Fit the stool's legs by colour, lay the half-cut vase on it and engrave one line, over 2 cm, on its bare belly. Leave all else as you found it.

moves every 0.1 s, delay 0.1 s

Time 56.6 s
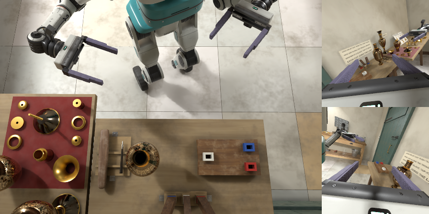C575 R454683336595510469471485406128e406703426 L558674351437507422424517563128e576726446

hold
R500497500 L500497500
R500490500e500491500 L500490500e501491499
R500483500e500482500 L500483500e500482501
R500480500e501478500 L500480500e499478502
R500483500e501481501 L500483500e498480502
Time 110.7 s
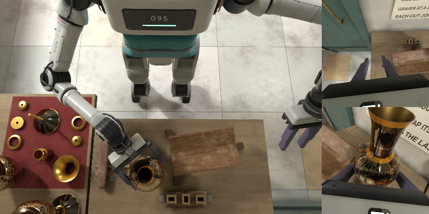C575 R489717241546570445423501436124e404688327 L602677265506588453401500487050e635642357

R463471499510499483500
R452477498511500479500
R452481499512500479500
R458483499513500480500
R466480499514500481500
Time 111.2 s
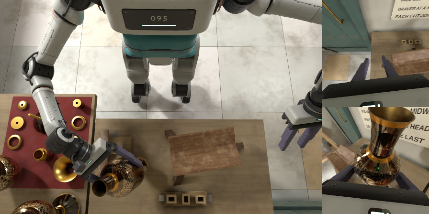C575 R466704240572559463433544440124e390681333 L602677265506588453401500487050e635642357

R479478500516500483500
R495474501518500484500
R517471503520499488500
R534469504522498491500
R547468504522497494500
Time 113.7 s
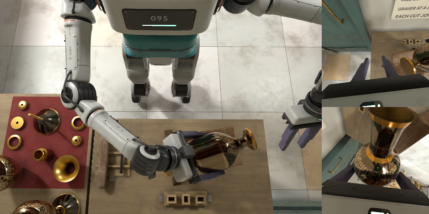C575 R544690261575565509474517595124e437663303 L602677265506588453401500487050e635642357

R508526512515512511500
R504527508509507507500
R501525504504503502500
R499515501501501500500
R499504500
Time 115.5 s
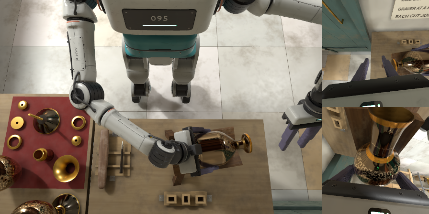C575 R546708265569572510485500599124e441667305 L602677265506588453401500487050e635642357

R499503500
R501501501500500500510
hold
hold
hold
hold
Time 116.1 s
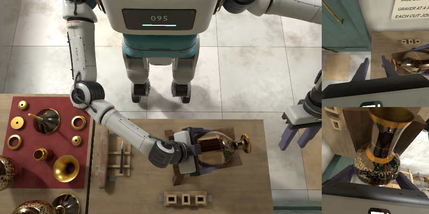C575 R547709265569572510485500599128e441668305 L602677265506588453401500487050e635642357

hold
hold
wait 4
R499501499
hold
hold
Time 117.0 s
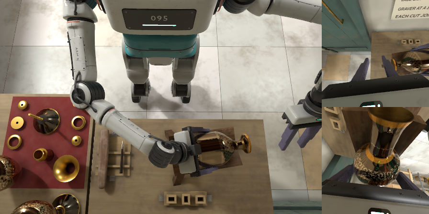C575 R546710265569572510485500599128e441668305 L602677265506588453401500487050e635642357

hold
R490490499
R480479497
R474473496
R472472496500500500492
R467475496497499502500 L500500500
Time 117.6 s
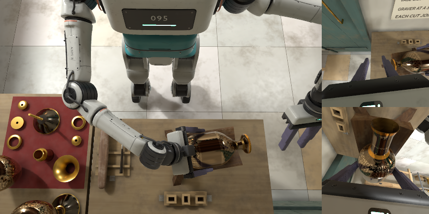C575 R539702264569572510485501599128e435665304 L602677265506588453401500487050e635642357

R461480496493498504473
R450487496486496507500e462492505
R440492495481494510470
R435494495479494511500
R435494493478493511483
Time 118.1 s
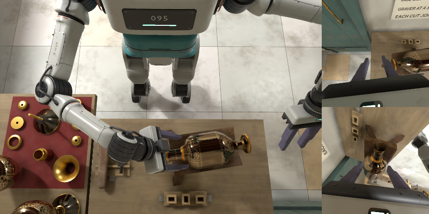C575 R511692261559580495478522595082e409659308 L602677265506588453401500487050e635642357

R437499487477490512500
R440505479477487512492
R448514469478483511500
R458522461480479511500
R469529454482477511500
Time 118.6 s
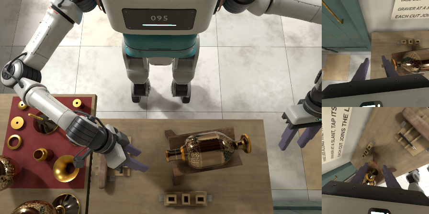C575 R481694252547584473454550573056e393657316 L602677265506588453401500487050e635642357

R478533453484476510500
R487535460485476511500
R494534469484476513500
R501531483482478515500
R507528496482480517500
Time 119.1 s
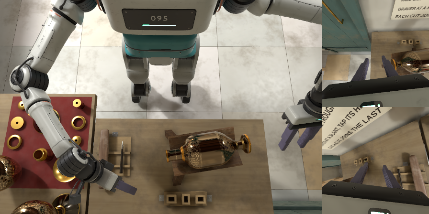C575 R470713229542584466417551522056e400662314 L602677265506588453401500487050e635642357

R512525508481481519500
R516522517481483519500
R519521523481484519500
R519519525481485519500
R517515521484487515500
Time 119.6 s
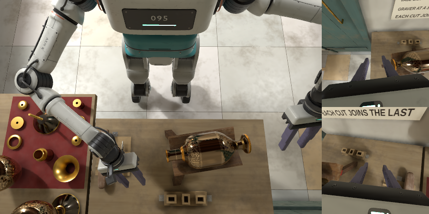C575 R478726236527581448404517478056e399667316 L602677265506588453401500487050e635642357

R513510515489491511500
R506505508494495506500
hold
hold
R500500499
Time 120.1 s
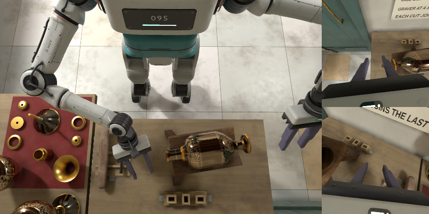C575 R482730242522576439406500465056e400669316 L602677265506588453401500487050e635642357

B499500499
B495500491
B489500475
R499499501 L499499500 B482501458
R498499501 L498499500 B477501446
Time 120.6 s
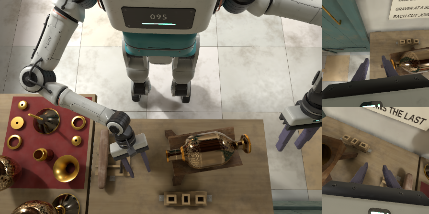C575 R477730244520577439405500469056e398669322 L598677263504588453401500490050e633642355

B474501438
L499500500500501500500 B472502435
B473502438
R500500501 B477501447
R500501500 B483501459
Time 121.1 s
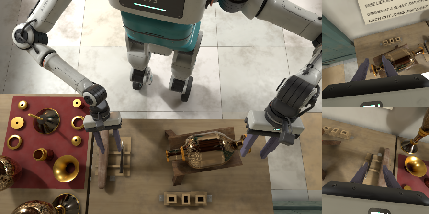C575 R444730270505576436400500493056e386669368 L565677258492588454401500516050e622643336

R500501499 B490501475
R501501498 L502501500
R502500498 L503501500500499500500
hold
L500500500500500500500
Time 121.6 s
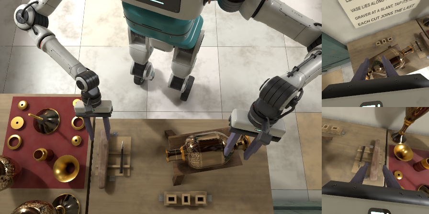C575 R438730277501576436400500499056e386669375 L558677258490588454402500521050e620642334

hold
hold
R499514495
R499529490
R499533487
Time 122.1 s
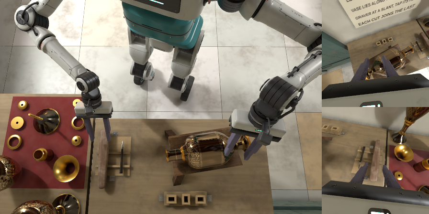C575 R437734275501577436400500499056e388672374 L558677258490588454402500521050e620642334

R499529486
R499524486
R500518487
R500510492
R500503498500501500460
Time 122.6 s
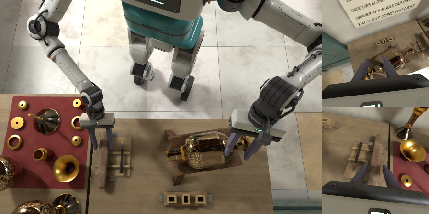C575 R437747268501577436400500499056e394677371 L558677258490588454402500521050e620642334

R500500500500501500460
R500500500500500500460
hold
hold
R499500500500500501462
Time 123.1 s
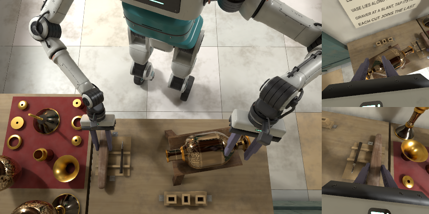C575 R437748268501577436400500500038e394677370 L558677258490588454402500521050e620642334

hold
R500500500500500500500
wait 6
R500500499
hold
hold
hold
R500486500 L485502496500500500497
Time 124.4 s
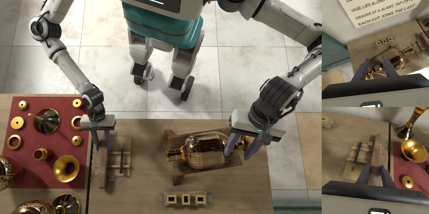C575 R437748268500577436400500500038e395677370 L558677258490588454402500521050e620642334

R498470499e490483498 L468505491499501500500
R487459497500496500500 L453507486
R475455496501493500500 L445508483499502499500
R468452495501491500500 L440509482498502499492
R468451495500490500500 L440509483498502499490
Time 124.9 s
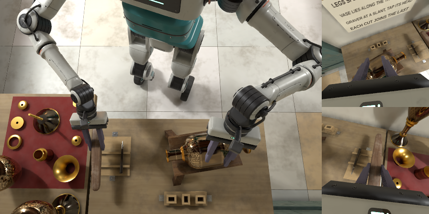C575 R431732267503577437400500494038e388667371 L540680252490588454403501523047e607648319

R471451496498490500500 L441512485500501500500
R475453496496491499500 L441516487501500501500
R482461497496493499500 L443523491504499501500
R488473498497495499500 L445529496508497501500
R494486499 L448535500511496502500
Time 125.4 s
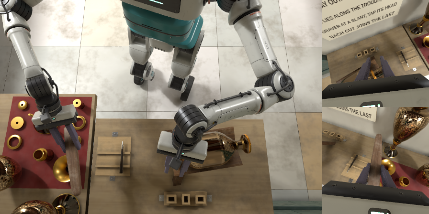C575 R416706265516575435403500476038e378654378 L504690245490590458403500523037e572654302

L450540504512495503500
L453543509510495502500
L455542513508494501500
L456542517504493500500
L458542520500493499500
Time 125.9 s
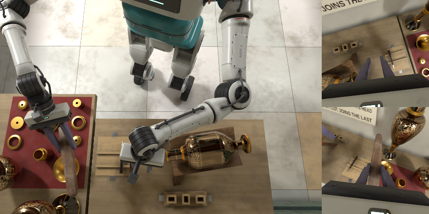C575 R416704265517574435403500475038e377653379 L477712249492596475401495512037e546660302

L460540522498494498500
R500499500 L464538522496494497500
L471530518496495498500
L479521513497497499500
L490510507
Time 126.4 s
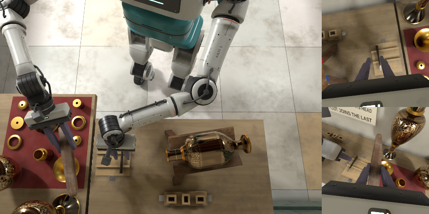C575 R415704265517574435403500475038e377653379 L459730259499595470400499502037e529666308

hold
hold
hold
L500500500
hold
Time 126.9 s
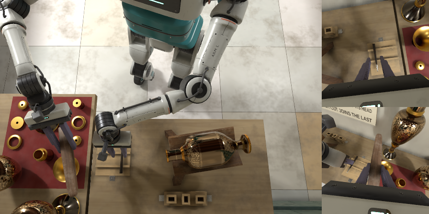C575 R416704265517574435403500475038e377653379 L457733261499595469400500501037e527667310

hold
L500512495
L500525491
L501529490
L500526491
L500523492
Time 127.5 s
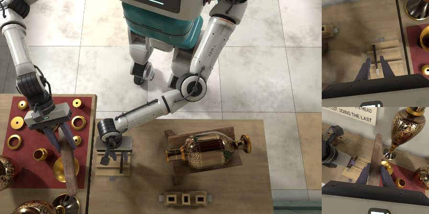C575 R415704265517574435403500475038e377653379 L457744257500595470400500501037e523670313

L499519494
L500511497
L500504499500500500463
hold
hold
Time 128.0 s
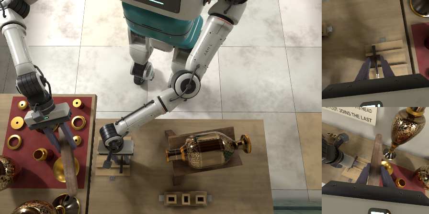C575 R416703265517574435403500475038e377653379 L457750255500595470400500501034e519671315

hold
hold
hold
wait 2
L500483500
L499468499498502499500
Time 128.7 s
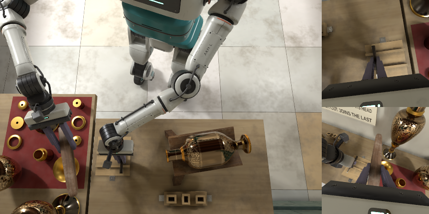C575 R415704264517574435403500475038e377653379 L457747255499595469400500501010e521670314

L493462494494510497500e504483489
L485464489490519494500
L482470485487524492500
L480477484486526492500
L483478481484527494500
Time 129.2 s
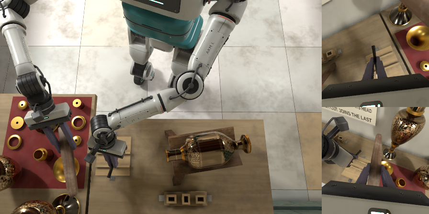C575 R415704265517574435403500475038e377653379 L449730249496588452407514534010e520663311

L487474478483527496500
L497470473481525498500
R502500501500500499500 L506465468480524502500
R510502507505501493500 L516462464480522506500
R521505513510502486500 L525459461480519510500
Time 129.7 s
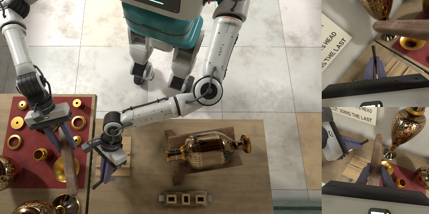C575 R416704265518575436403503475038e377653379 L448715235473569433429533562010e534660305

R530507518514503480500e503502496 L530457463480518511500
R535508521517504476500 L533457467480516511500
R537507522518504475500 L538456475479512511500
R537507523517504475500 L544457485478508509500
R537506522517504475500 L548461501478502506500
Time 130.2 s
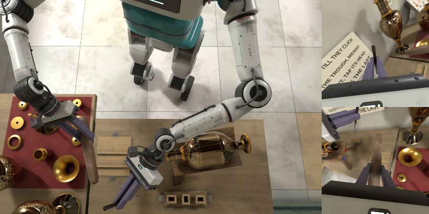C575 R436708277550576459415551491038e380658376 L469689218441528424441548564010e575661304

R537506523518504474500 L550465515479495504500
R536504522518504474500 L550471527481488501500e539527529
R535503521517504475500 L548476536483484500500
R535503521517504475500 L546479542484482500500
R532501519518504475500 L546481544485480500500
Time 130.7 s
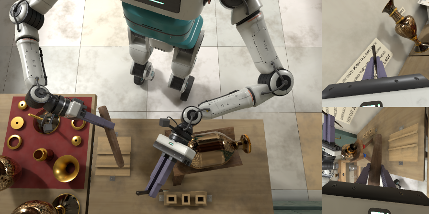C575 R456711289580555477449583521038e384669377 L496674234457499410431565532010e596672319

R529497517519504476500 L546482545486480500500
R524494514520505477500 L546484545487480500500
R519489511520506478500 L545489545487480500500
R514485508521506479500 L541495542488481500500
R509480504522506479500 L526510526493488500500
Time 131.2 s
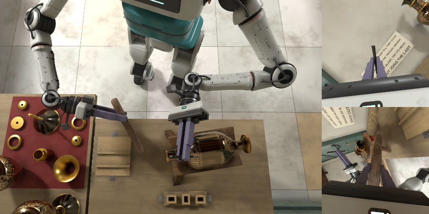C575 R467707296595526483487584553038e388678379 L518667256487478403428569494010e601677327

R504477501523506480500 L510522509
R498473497524506482500 L502518501499498500500
R494470495525506483500 L500507500
R490468493525506483500
R488468490524507482500
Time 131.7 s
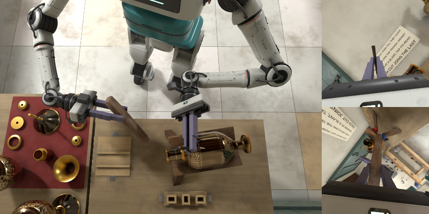C575 R466691294597498476522544587038e387681383 L522673261494473404429568485010e601682330

R484468486524507482500
R482468484524507482500
R478469482524508482500
R476470480524508481500
R473470477523508481500
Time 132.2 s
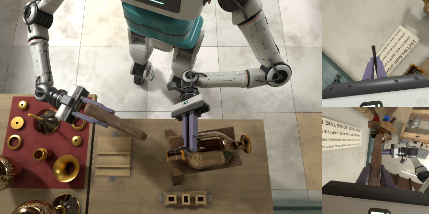C575 R455674285588481458541490591038e383679387 L522673261494473404428568485010e601682330

R472470475522508481500
R470472474523508480500
R471474474523508480500
R476477475522507479500
R481481477521505478500
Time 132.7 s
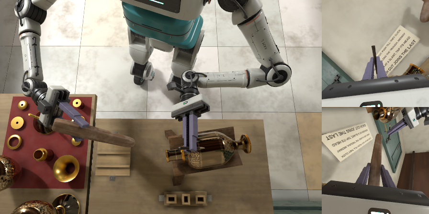C575 R440660271572474436539439569038e379674388 L522673261494473404428568485010e600682330

R489486480520502476500
R497490483519500475500
R505494487517498474500
R511499490515496474500
R519504493513494473500
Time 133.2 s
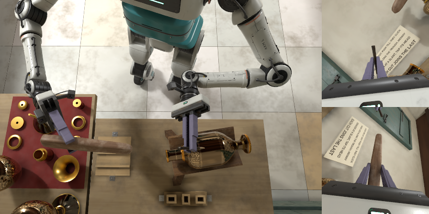C575 R440655262559467426501409541038e382675385 L522673261494473404428568485010e600682330

R524507495512493472500
R527509496510492472500
R529510497509492472500
R530510498510492472500
R529511498510492472500
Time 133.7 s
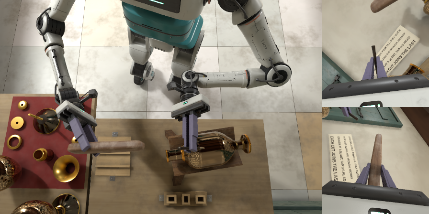C575 R453660260550454426453415521038e393687381 L522673261494473404428568485010e600682330

R528511497510492472500
R528511497509492473500
R524508498507494477500
R517507498506496484500
R508503499504497492500
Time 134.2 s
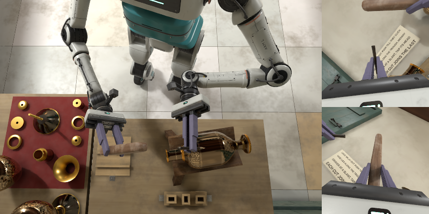C575 R468666258535446423415447499038e414700379 L522673261494473404428568485010e600682330

R502501500
R500500500500500500500
hold
hold
L502502500
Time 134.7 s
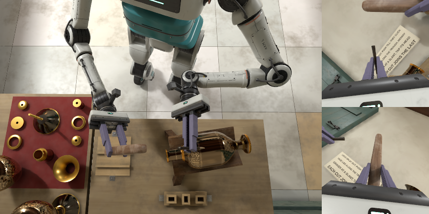C575 R468666258534446423414449497038e414700379 L522673261494473404428568485010e600682330

L504504500
L505505500
L504504501e503497499
L502502501
L501502500
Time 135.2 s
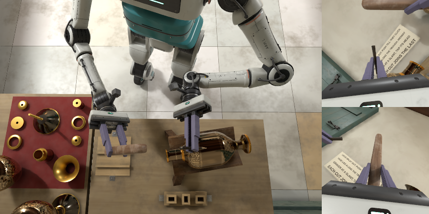C575 R468666258534446423414449497038e414700379 L524674261494473404429568485010e602681330

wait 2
R502501500 L501502500501500501500
R512512501500499504500
R558556504501497524500
R587585506501495537500
R518516501500499506500
